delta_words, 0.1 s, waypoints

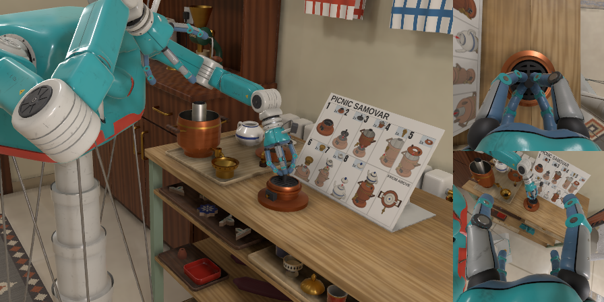R -96 209 1067, 48 62 62, 47 41 -78, 126, tips 0 -73 123, 72 0 123, 0 72 123, -72 0 123. L 192 582 1351, 28 85 -44, -21 -40 -89, 10, tips 0 12 122, 11 0 122, 0 -11 122, -12 0 123. Base. Camera 675, 1 36 93, 100 -4 0

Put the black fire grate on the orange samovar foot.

R down 1 L down 3 close 10t500491495i485500491m500516491r516500491 B500500500
